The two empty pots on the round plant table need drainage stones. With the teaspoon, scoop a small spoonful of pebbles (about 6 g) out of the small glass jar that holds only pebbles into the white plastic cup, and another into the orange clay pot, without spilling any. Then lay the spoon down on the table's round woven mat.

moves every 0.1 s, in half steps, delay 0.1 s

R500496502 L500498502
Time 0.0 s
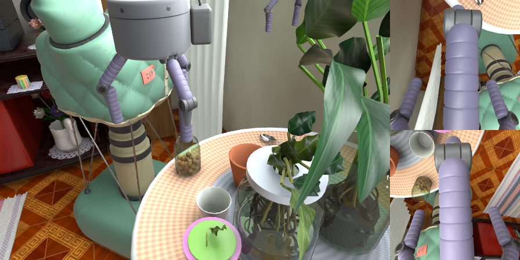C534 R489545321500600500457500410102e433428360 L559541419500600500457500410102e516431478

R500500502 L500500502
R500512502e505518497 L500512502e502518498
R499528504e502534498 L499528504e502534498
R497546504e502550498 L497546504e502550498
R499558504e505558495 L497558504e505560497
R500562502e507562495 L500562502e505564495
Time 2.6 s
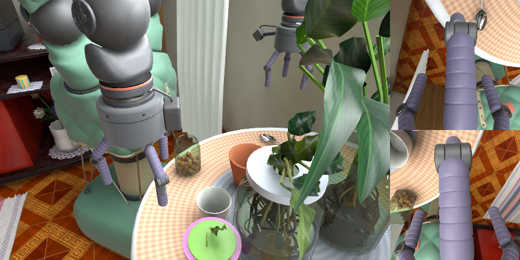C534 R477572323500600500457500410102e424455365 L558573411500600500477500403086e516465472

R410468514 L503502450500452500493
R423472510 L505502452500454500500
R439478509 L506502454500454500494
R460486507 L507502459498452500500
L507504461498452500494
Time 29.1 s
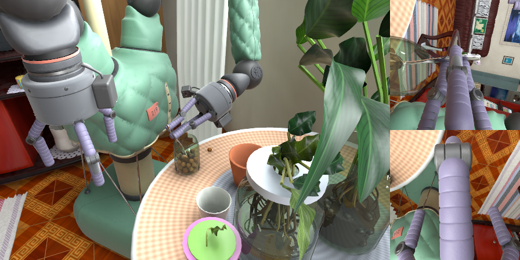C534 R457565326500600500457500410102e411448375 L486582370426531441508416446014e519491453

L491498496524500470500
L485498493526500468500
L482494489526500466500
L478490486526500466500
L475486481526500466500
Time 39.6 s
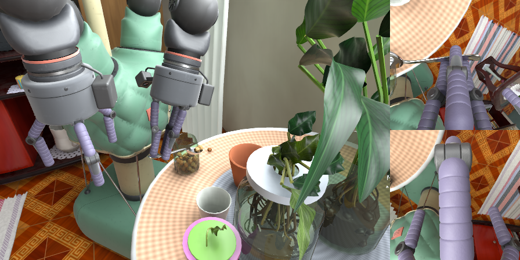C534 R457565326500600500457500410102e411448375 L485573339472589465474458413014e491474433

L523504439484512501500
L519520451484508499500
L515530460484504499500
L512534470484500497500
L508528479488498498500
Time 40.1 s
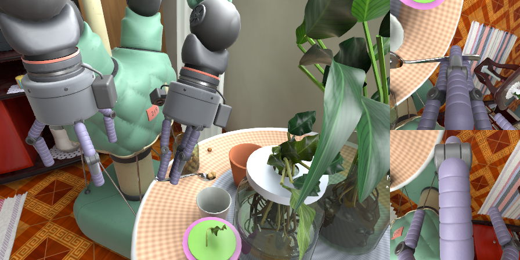C534 R457566326500600500457500410102e411448375 L489576327468585459469449420014e493482428

L504518489
L503506496496500499500
hold
hold
hold
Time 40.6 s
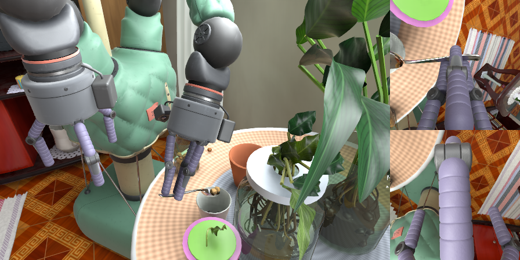C534 R457565326500600500457500410102e411448375 L490580324469583454469445422014e494485427

L499496504493498505500
L503494507486496510500
L508492510476494518500
L514490511469490523500
L518492513467490526500
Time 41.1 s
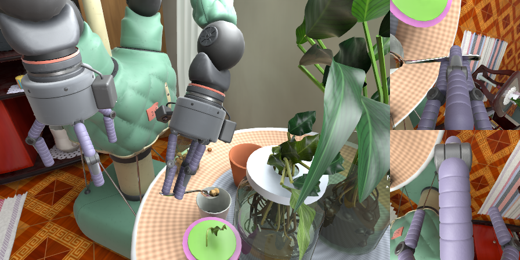C534 R457566326500600500457500410102e411448375 L490580325466578448473439426014e496484429

L522490514466488528500
L522488514468490531500e549518519
L523484516469494535500e552528517
L523482516471496535500
L525482517473498538500
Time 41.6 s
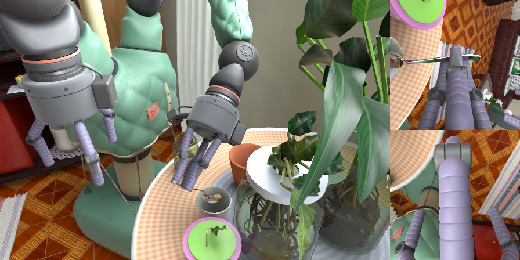C534 R457565326500600500457500410102e411448375 L494578327456556430493420441014e505486434

L525482517473498538500
L523482518476500534500
L516482513482500523500
L509478508
L500470502498500502500
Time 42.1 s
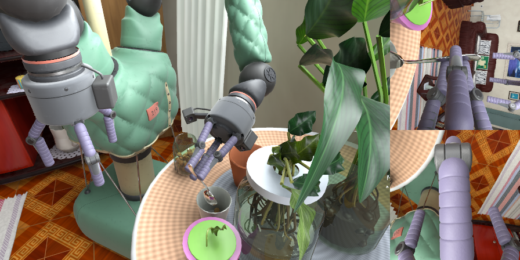C534 R457566326500600500457500410102e411448375 L499575331446530422514411456014e514495437

L494458501503500496500
L488442508508502491500
L482432523510506490500
L472432554512514490500
L463442583516520493500
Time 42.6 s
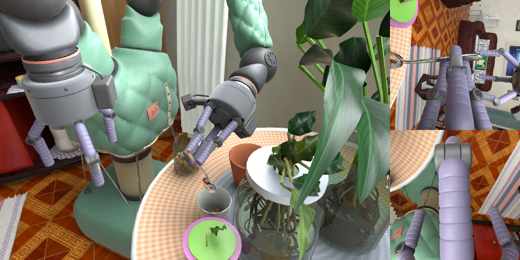C534 R457566325500600500457500410102e411448375 L498567332446533423512412454014e512487440

L454458608517526495500
L452476621517530497500
L449498627516532499500
L451514627516530501500
L455522612516526501500
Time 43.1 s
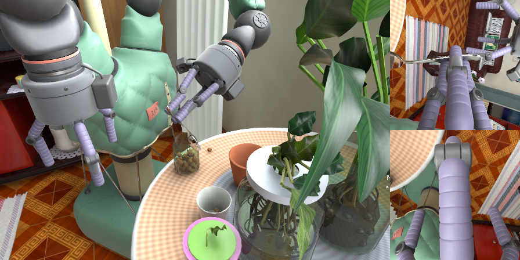C534 R457565326500600500457500410102e411448375 L489560355434544439499418443014e510472453

L466520589514522501500
L478514557
L489506528504508501500
L494502513
hold
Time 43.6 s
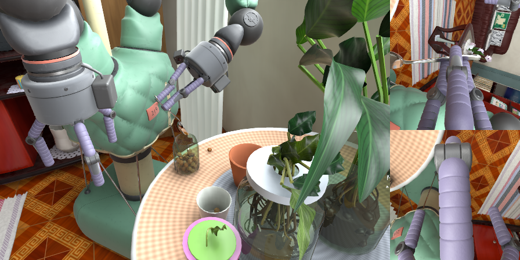C534 R457566326500600500457500410102e411448375 L483563368428547449493422438014e510470457

hold
hold
L502506502498498502500
L504518501497496506500
L506532501494494509500
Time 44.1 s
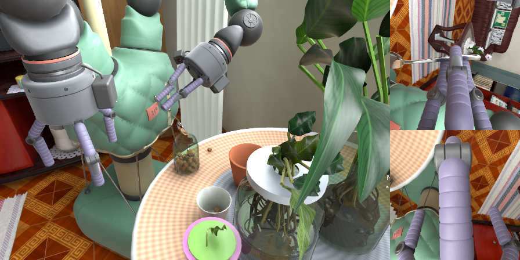C534 R457565326500600500457500410102e411448375 L483563369427547450493422438014e511470457

L508542501492492513500
L508546503490490512500
L506546503492492511500
L504542501493494507500
L498540500
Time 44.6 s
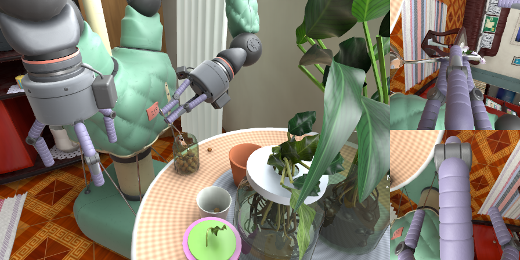C534 R457565326500600500457500410102e411448375 L485573369427538443503418442014e517481454

L500534502495498505500
L503530505495498507500
L508526510490498512500
L512524512490498512500
L508516510497500504500
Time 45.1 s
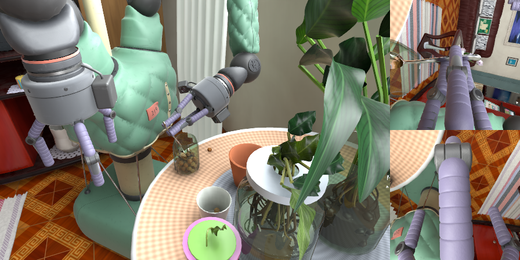C534 R457565326500600500457500410102e411448375 L485580369426532441507416445014e520487452

L501512504506500491500
L496506499513500482500
L494502497518500477500
L492500497521500473500
L489498494523500472500
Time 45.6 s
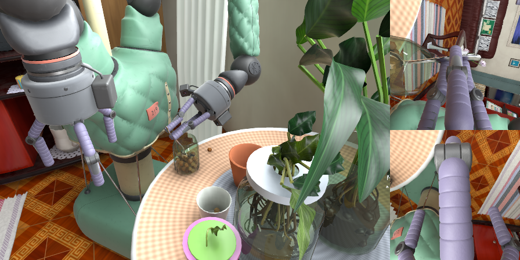C534 R457565326500600500457500410102e411448375 L486583370428537442504418443014e520487452

L485496493524500470500
L482492489526500468500
L478490486526502466500
L475486481526500466500
L475484481522500469500
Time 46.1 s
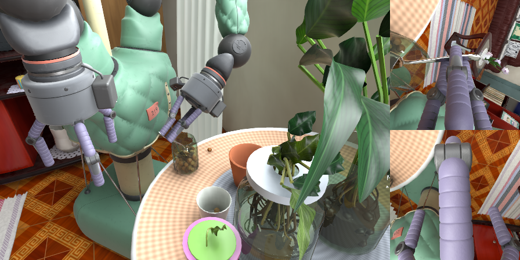C534 R457566326500600500457500410102e411448375 L483583368438562451487431429014e510476450

L477482484517500475500
L482480489511500484500
L489480492508500491500
L492482497
L496486499502500498500
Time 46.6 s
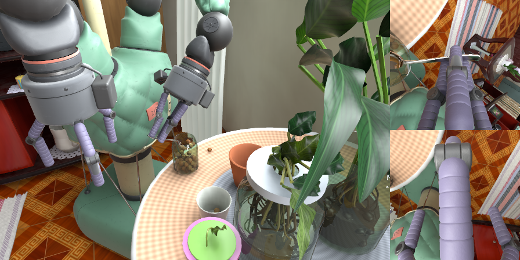C534 R457566326500600500457500410102e411448375 L479579364450577460476444421014e500468447

L498490502500500498500
hold
hold
hold
hold
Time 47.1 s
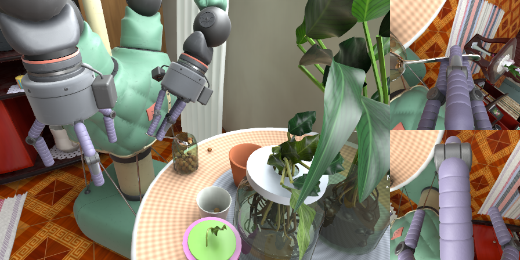C534 R457565326500600500457500410102e411448375 L478578364451578461476444421014e499467448

hold
hold
hold
hold
hold
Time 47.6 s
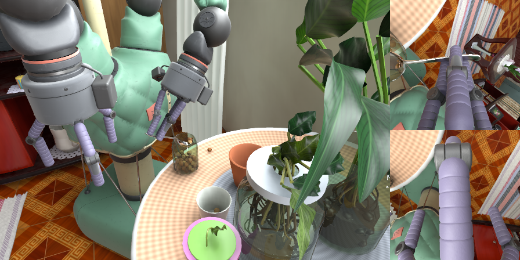C534 R457565326500600500457500410102e411448375 L478578364451578461476444421014e499467448

hold
hold
hold
hold
hold
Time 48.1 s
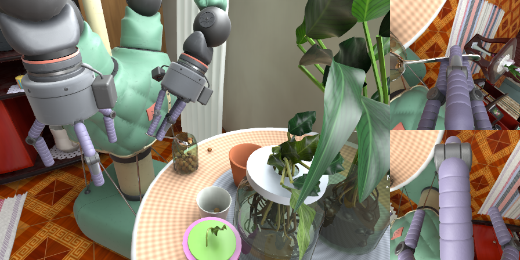C534 R457566326500600500457500410102e411448375 L478578364451578461476444421014e499467448

L504494503495496505500
L508490503490494512500
L513484506482488523500
L516482511475486528500
L518482513472484532500
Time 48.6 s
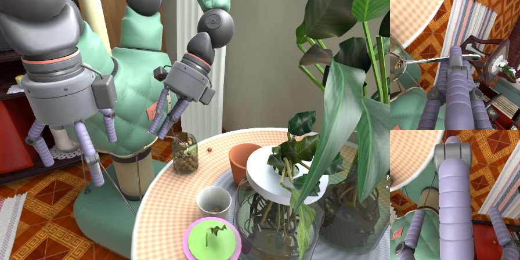C534 R457566326500600500457500410102e411448375 L480577364446571454484438423014e503469451

L520482516470482531500
L521486516468482531500
L521490516468482529500
L516504515471486525500
L510516510478488518500
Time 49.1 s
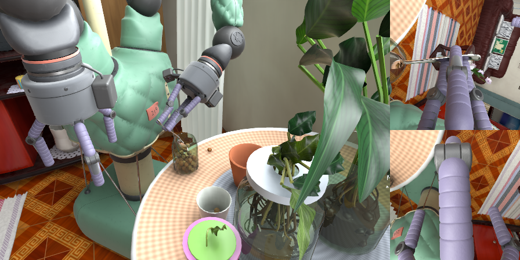C534 R457565326500600500457500410102e411448375 L483575367441548436506423437014e511474456

L507526507483492513500
L505528507488496510500
L506528511488498510500
L510522514486500510500
L506520513493500505500
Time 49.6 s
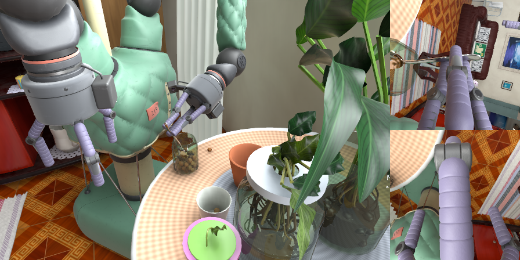C534 R457566326500600500457500410102e411448375 L485580368440533427518417448014e517484456

L503512507503500496500
L498508502514500488500
L496504499521500484500
L494500497526500478500
L491498494529500477500
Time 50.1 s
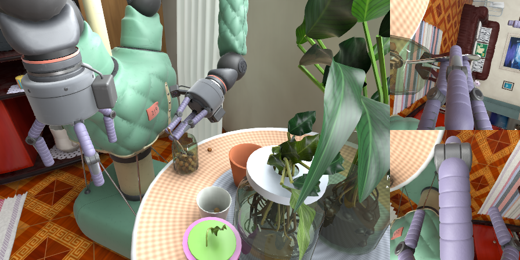C534 R457565326500600500457500410102e411448375 L486583369441536428516418446014e517484456

L487496492531500475500
L486492487533500474500
L483490481534500472500
L480486476534500472500
L480484476529500475500
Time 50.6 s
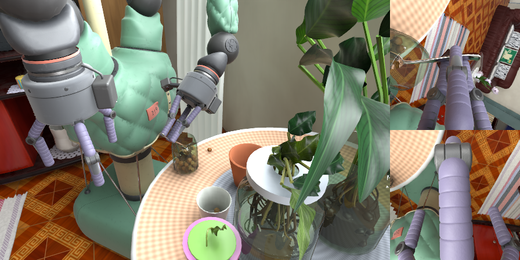C534 R457566326500600500457500410102e411448375 L483583366451564441500432426014e505471452

L482482478524498480500
L485480483515498486500
L490478488508500491500
L493482495505500495500
L496486499
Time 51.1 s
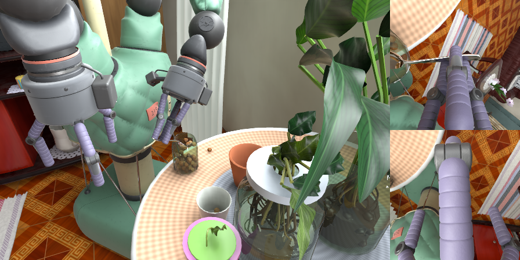C534 R457566326500600500457500410102e411448375 L480580362459576450493443418014e499466449

hold
hold
hold
hold
hold
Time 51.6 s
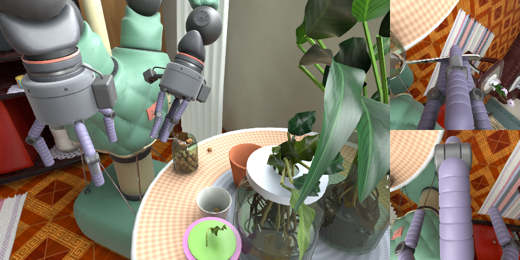C534 R457565326500600500457500410102e411448375 L480578362460578451493444417014e498465449

hold
hold
hold
hold
hold
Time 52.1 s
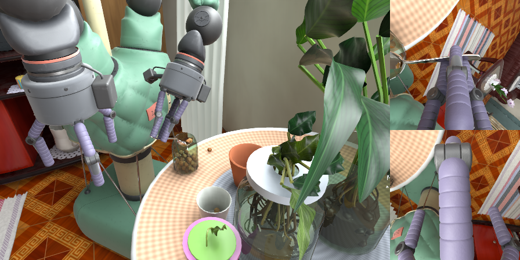C534 R457566326500600500457500410102e411448375 L480578362460578451493444417014e498465449

hold
hold
hold
hold
hold
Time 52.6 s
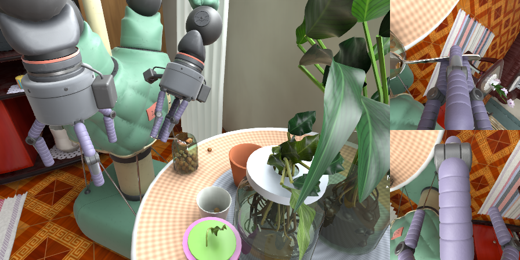C534 R457566326500600500457500410102e411448375 L480578362460578451493444417014e498465449

hold
hold
hold
hold
hold
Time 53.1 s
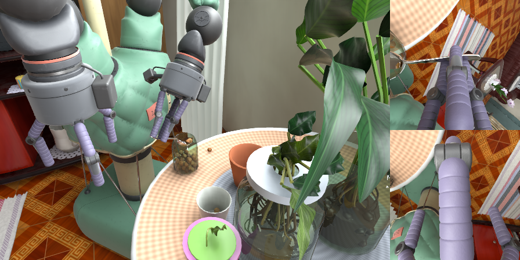C534 R457566326500600500457500410102e411448375 L480578362460578451493444417014e498465449

hold
hold
hold
hold
L498502500505500497500
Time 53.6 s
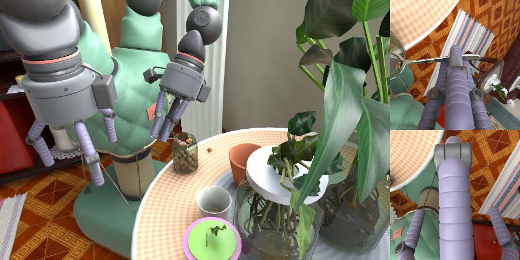C534 R457566326500600500457500410102e411448375 L480578362460578451493444417014e498465449

L496506499510500492500
L494512497517500487500
L494516497520500481500
L494516497520500481500
L496514497517500485500
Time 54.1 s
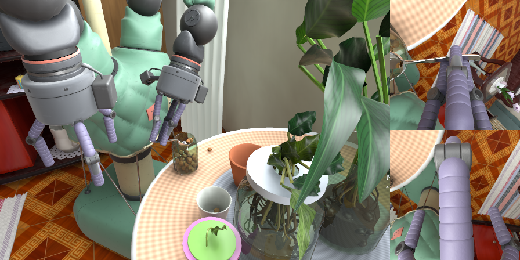C534 R457566326500600500457500410102e411448375 L479581361466585459489453412014e494465445

hold
hold
L500498502
L500496502500500498500
hold
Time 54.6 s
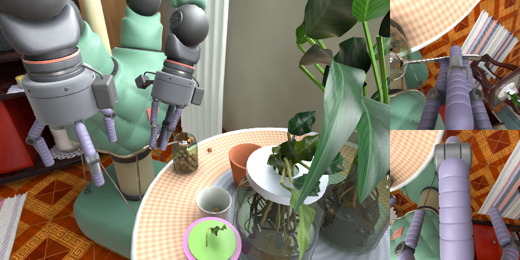C534 R457566326500600500457500410102e411448375 L479583361470589464487459410014e493465443

hold
hold
hold
L499492504493502507500
L501484508486504512500
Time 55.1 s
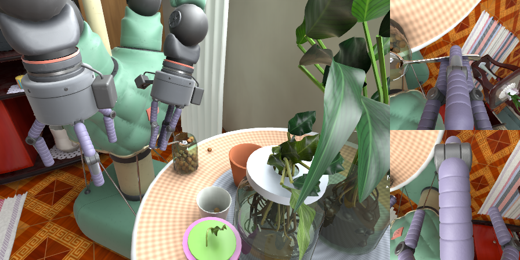C534 R457566326500600500457500410102e411448375 L479583361471589464486459410014e493465443

L502478513478506520500
L503472515471508525500
L505470517468510529500
L507472519466512530500
L511474520466514532500
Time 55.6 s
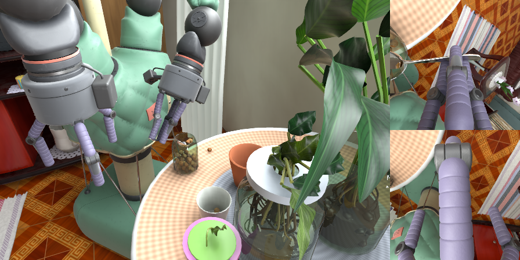C534 R457565326500600500457500410102e411448375 L480578363455576452490443419014e501467450

L512476523466516532500
L514480523468516533500
L514484525470516533500
L514492523472516532500e561556499
L515502521474514530500e561564491
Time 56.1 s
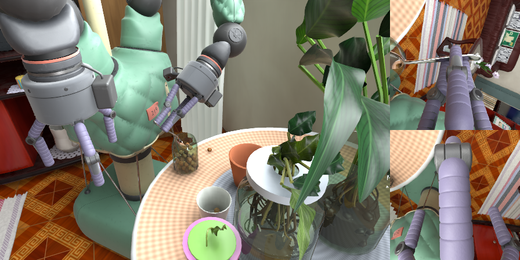C534 R457565326500600500457500410102e411448375 L482575367436553444496426433014e510473454

L510516514482510523500
L503526509487506514500
L503528507490502510500
L506526509490500510500
L508522510492500509500
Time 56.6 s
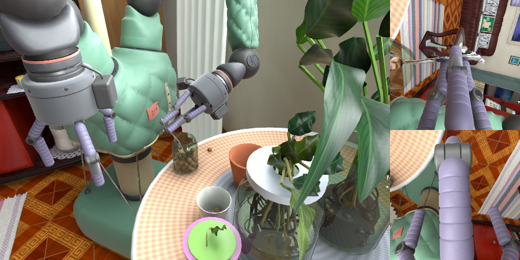C534 R457566326500600500457500410102e411448375 L484578370426535443504417444014e519484452

L509518508
L503512505505500495500
L500508502513500484500
L494502499518500477500
L492500497521500471500
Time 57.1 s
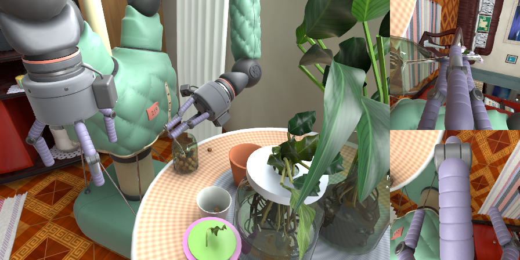C534 R457566326500600500457500410102e411448375 L485583371425534443505417444014e521488451

L489498494524500470500
L485496493524500468500
L481494491526500466500
L478492486527500462500
L476492486529500461500
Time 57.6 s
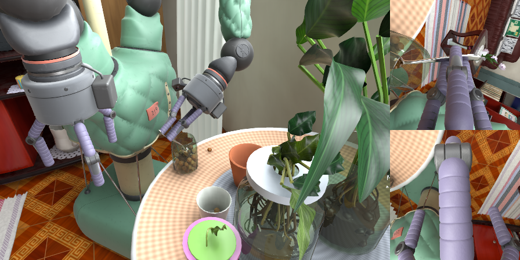C534 R457566326500600500457500410102e411448375 L483583369435558451488428431014e513477450

L477494484529500461500
L478498486529500461500
L480500484527500462500
L484502487522500467500
L488502490517498473500
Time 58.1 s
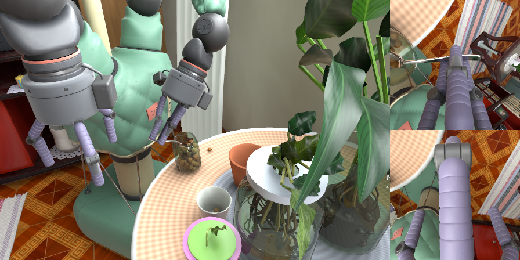C534 R457566326500600500457500410102e411448375 L478583366454582466471450418014e499468445

L493500495511498484500
hold
hold
hold
hold
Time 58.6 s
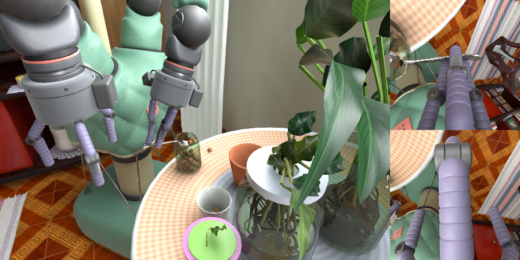C534 R457566326500600500457500410102e411448375 L477583364465590473466461414014e493466442

hold
hold
hold
hold
hold
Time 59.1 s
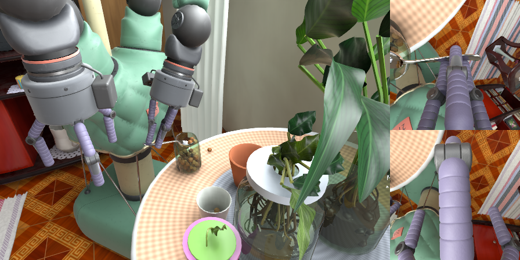C534 R457565326500600500457500410102e411448375 L477583364465590473466461414014e493466442

hold
hold
hold
hold
hold
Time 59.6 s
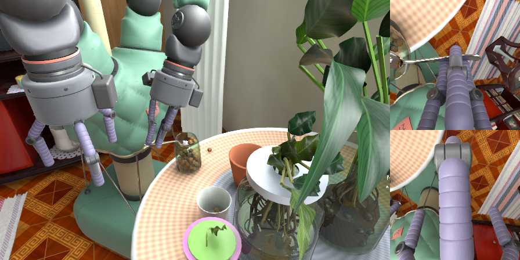C534 R457566326500600500457500410102e411448375 L477583364465590473466461414014e493466442

hold
hold
hold
hold
hold
